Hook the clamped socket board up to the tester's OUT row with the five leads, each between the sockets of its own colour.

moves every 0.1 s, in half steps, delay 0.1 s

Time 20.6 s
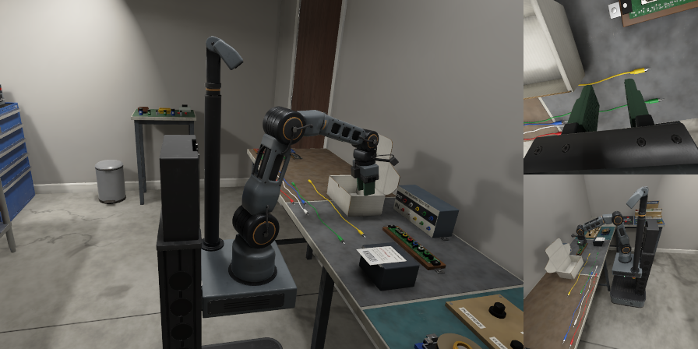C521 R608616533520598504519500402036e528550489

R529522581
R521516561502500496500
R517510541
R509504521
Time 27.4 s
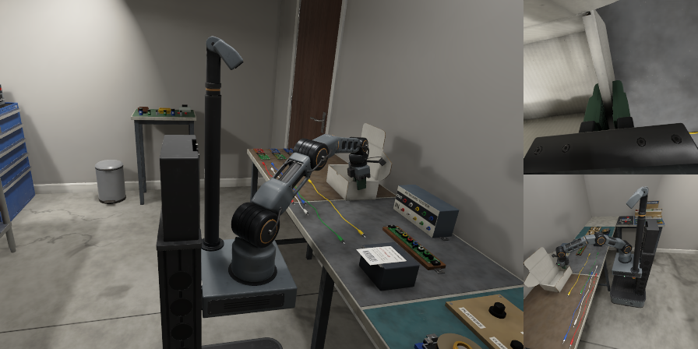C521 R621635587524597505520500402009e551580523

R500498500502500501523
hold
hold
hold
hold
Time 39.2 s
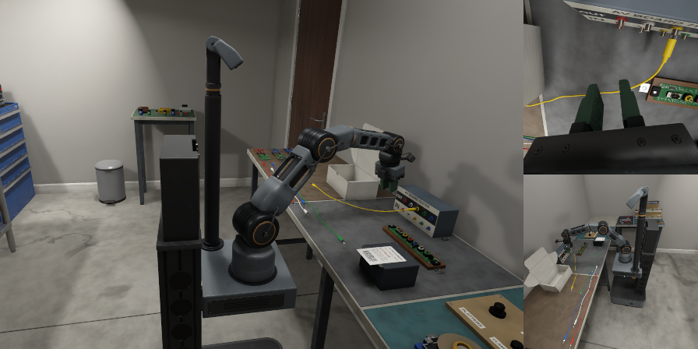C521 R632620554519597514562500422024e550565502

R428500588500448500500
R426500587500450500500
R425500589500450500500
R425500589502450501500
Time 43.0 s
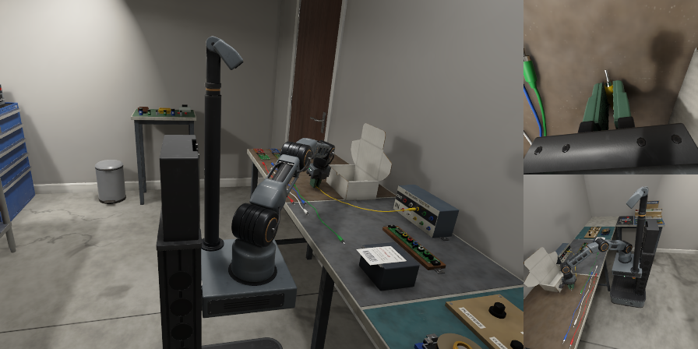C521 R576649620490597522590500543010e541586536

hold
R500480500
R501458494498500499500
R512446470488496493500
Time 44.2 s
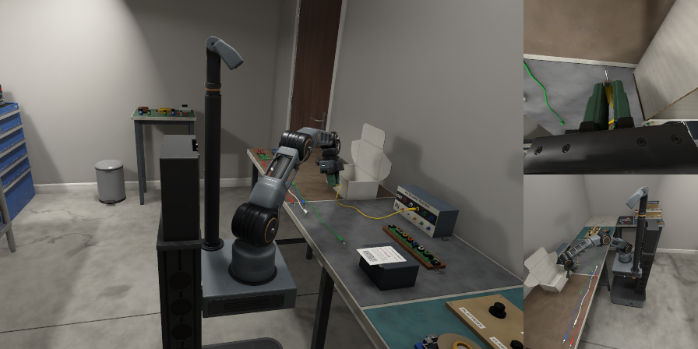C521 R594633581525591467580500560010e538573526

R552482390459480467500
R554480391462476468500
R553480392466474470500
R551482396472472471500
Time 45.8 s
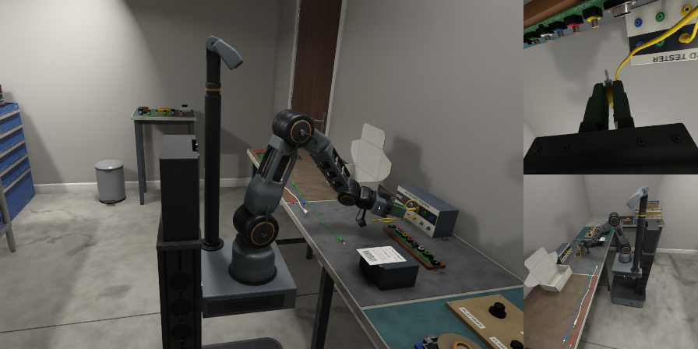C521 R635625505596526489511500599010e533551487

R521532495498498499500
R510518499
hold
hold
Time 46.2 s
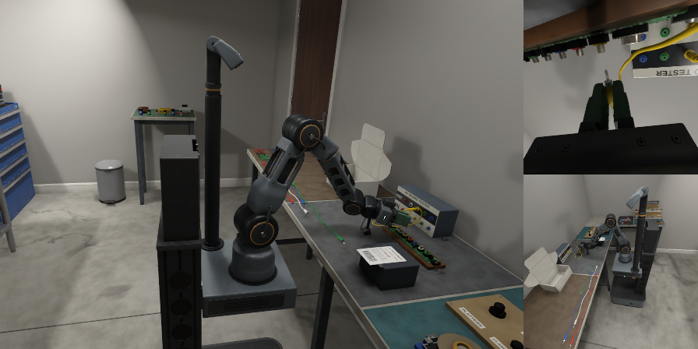C521 R638630504596525490511500599010e538553488

R500500500
R500502500
R500510500501500498500
R500518500
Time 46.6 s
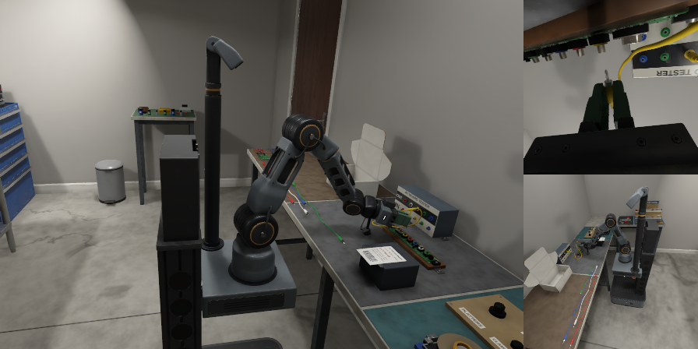C521 R638630504596525490511500599010e538554488

R503522499499500497500
R503520499499500497500
R500514500
R500510500
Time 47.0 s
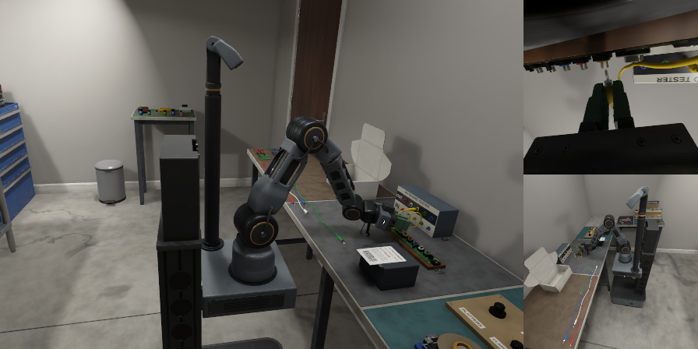C521 R639634504597524490511500599010e541555490

R500508500
R500508500
R500506500
hold
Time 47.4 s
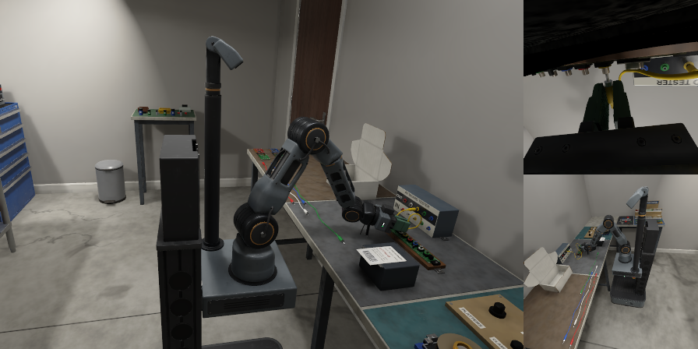C521 R638635504597523490511500599010e542556490

hold
R500510500
R500516500
R500520500
R500522500
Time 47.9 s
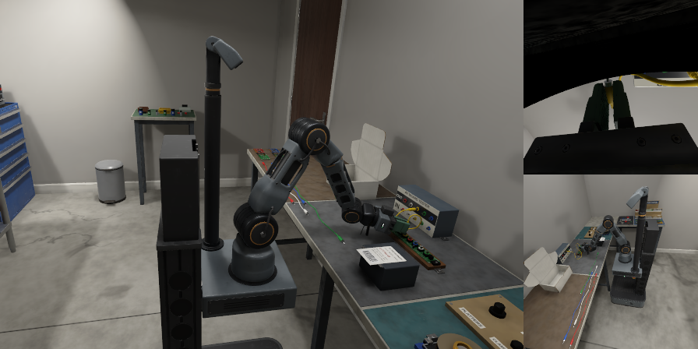C521 R638636504597523490511500599010e544557491

R502526501
R502526501
R500524500
hold
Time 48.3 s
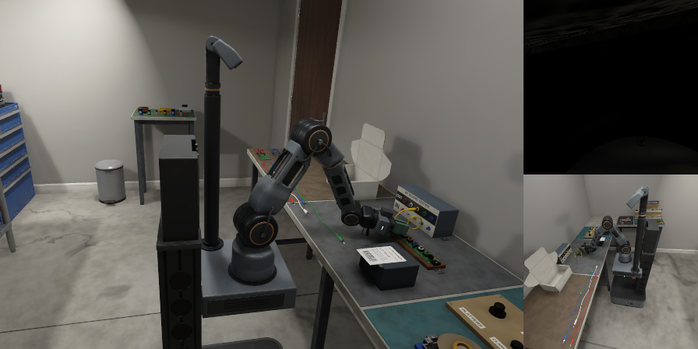C521 R638638504597521489511500599010e545558491

R500522500
hold
hold
R500510500
R500502500501500507510
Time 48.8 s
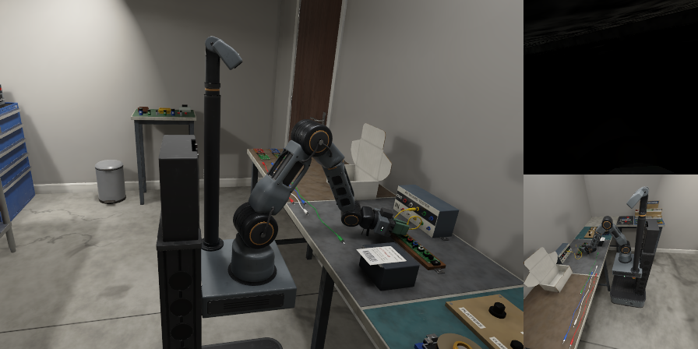C521 R638638504597521489511500599010e545558491

R500498500501500507508
hold
hold
R497498501
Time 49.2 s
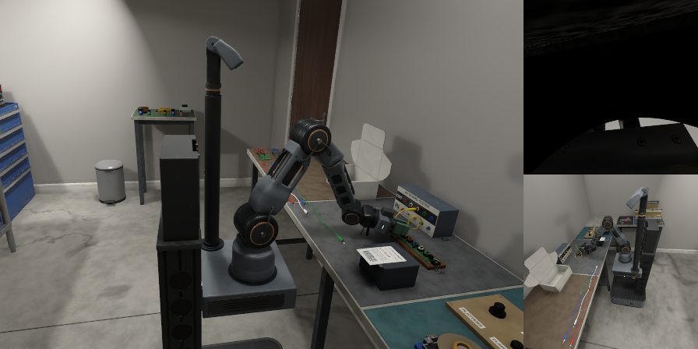C521 R638638504597524490511500599018e544557491

R483490502
R466478504
R457458504
R453444502500504500506
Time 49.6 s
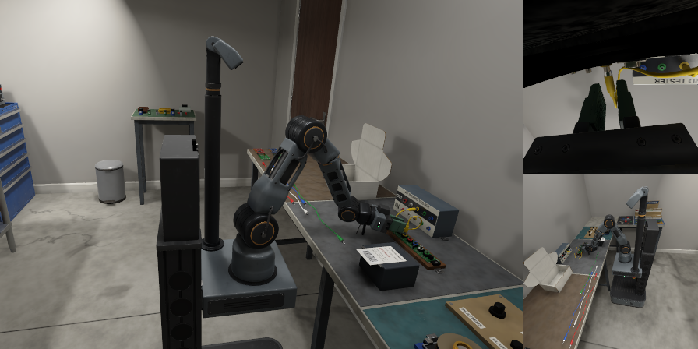C521 R633633505596524490511500599018e537553489

R457440488501524507500
R461446475505548516500
R472464464510566524500
R476484460514574525500
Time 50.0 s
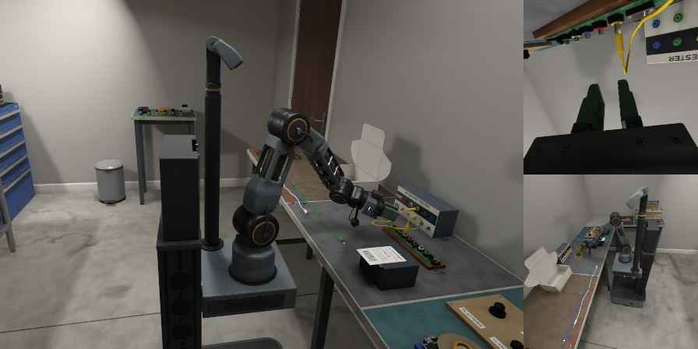C521 R625622500587533464538499592024e526549487

R479494459516578525500
R478494461519580524500
R475494462523580521500
R474494463525580518500
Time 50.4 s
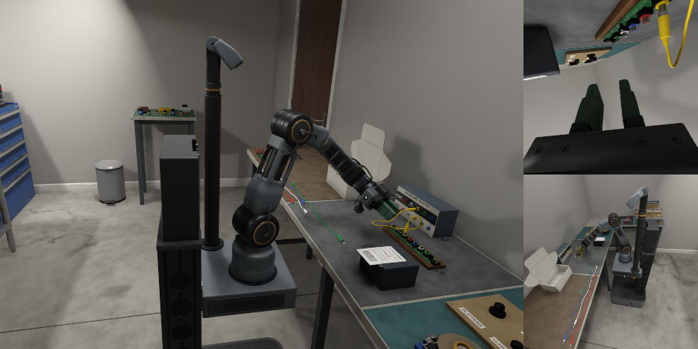C521 R620621492550552431582499558024e532551490

R471494469525580513500
R468496476527580510500
R464498483528580506500
R462500486529578502500
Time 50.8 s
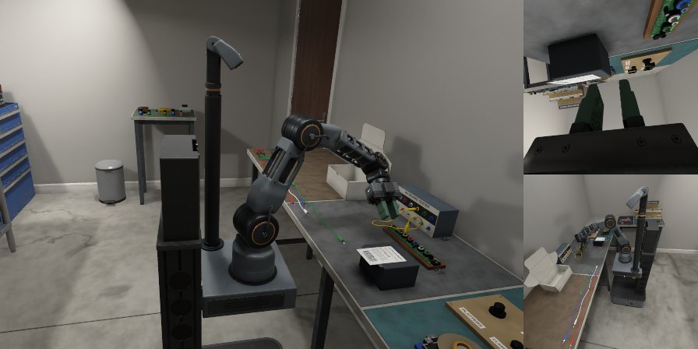C521 R613619487503568427600500504024e539554491

R461500493529578497500
R461502497527578492500
R460502499526578489500
R459502501525578486500
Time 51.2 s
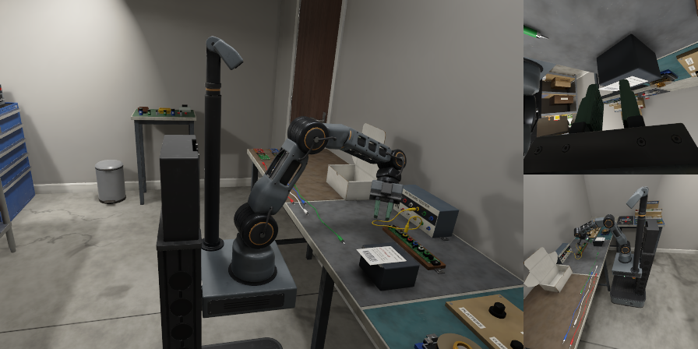C521 R605620486472582450587499450024e541555487

R460502503523578483500
R463504505519578481500
R467504507517578477500
R468504508513578475500
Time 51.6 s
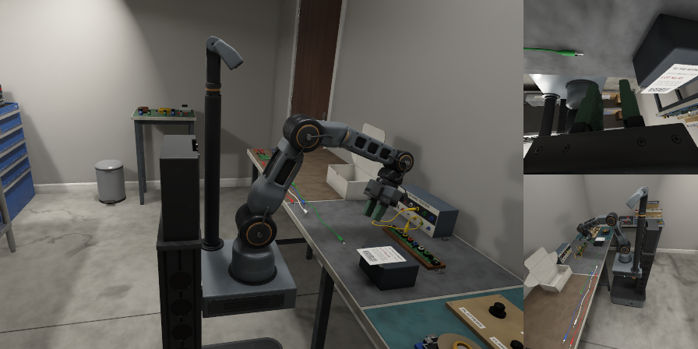C521 R597620487464591481546500411024e535551481

R471506512508578472500
R474510515505578473500
R477512517501578473500
R479510518499578472500
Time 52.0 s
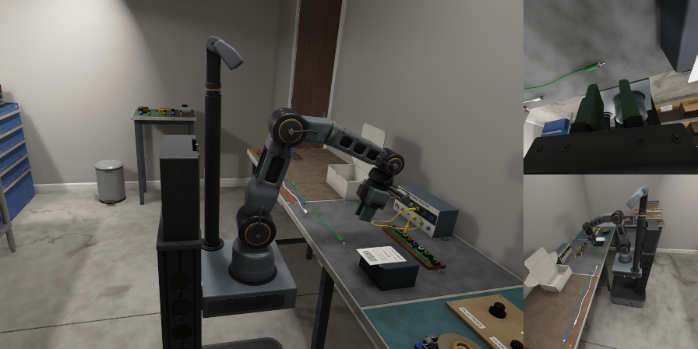C521 R592622490479598501492499400024e522548478

R480512521495578472500
R480512521489578474500
R480514521485578476500
R478514520485578478500
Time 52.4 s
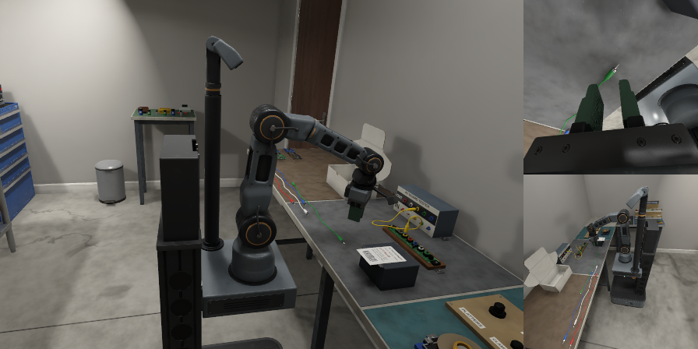C521 R587625494499600500440499420024e510546477

R476514519481578481500
R477514517479576484500
R480520516479570489500
R482528513481560492500
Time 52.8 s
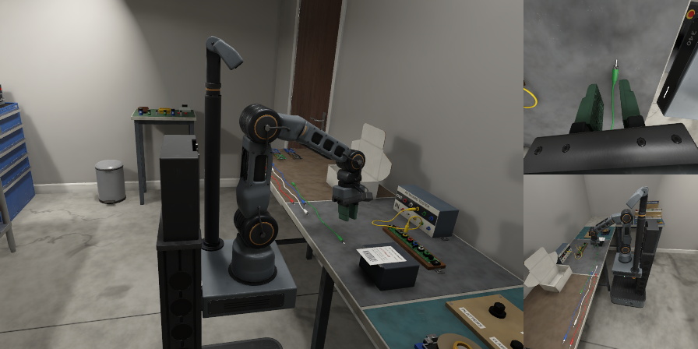C521 R582628498507598483408500462024e507546476

R489534508488538496500
R496534503496516498500
R498524499
R500510500500502500500
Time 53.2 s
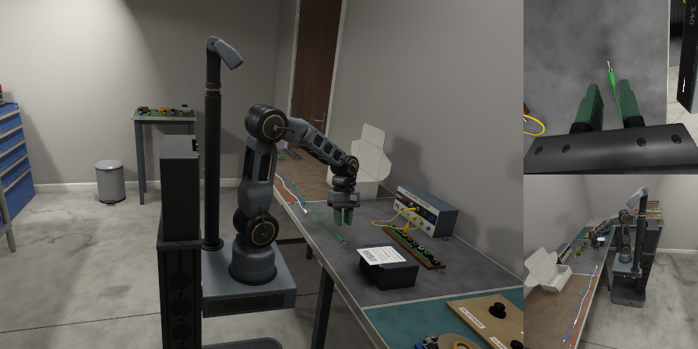C521 R581635499505597477402500478024e511546478

hold
hold
R500516500500498500500
R502534501500496500500
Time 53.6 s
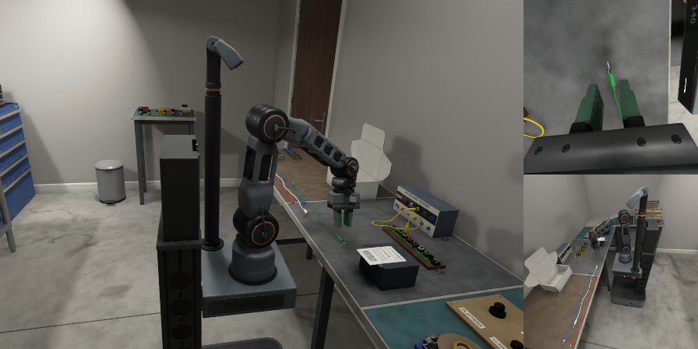C521 R581636499505597476402500478024e512546478

R502546501
R502544501500498500500
R500536500500498500500
R500528500
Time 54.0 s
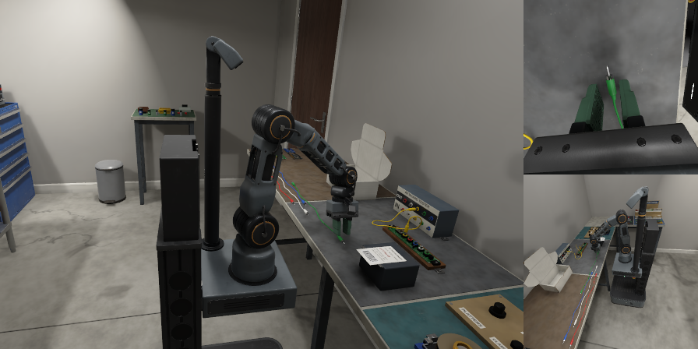C521 R581645499505597476403500477024e516547480

R500522500
R500518500
hold
R500502500
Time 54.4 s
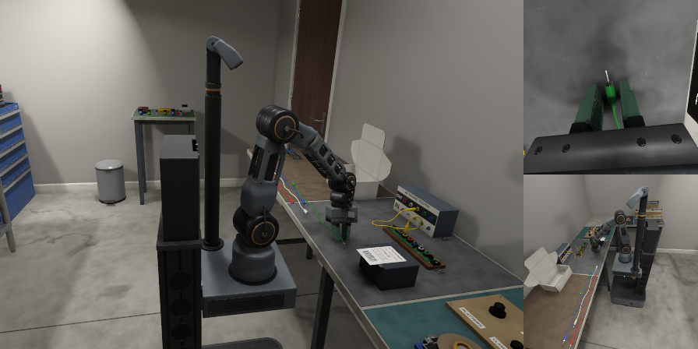C521 R581648499506597476403500476024e519547481

hold
R500500500500500500476
hold
hold
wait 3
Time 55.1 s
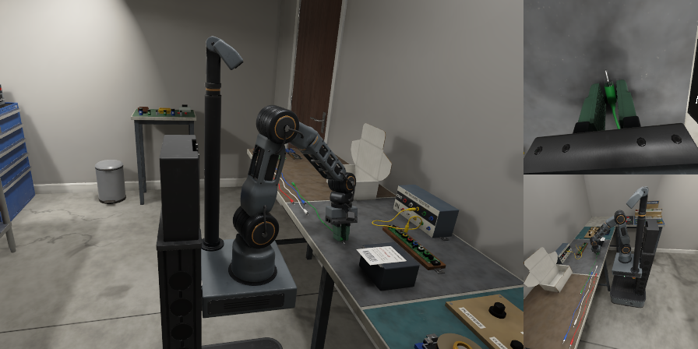C521 R581648499506597476403500476011e519547481

hold
hold
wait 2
R500478500
R504458500500496500500
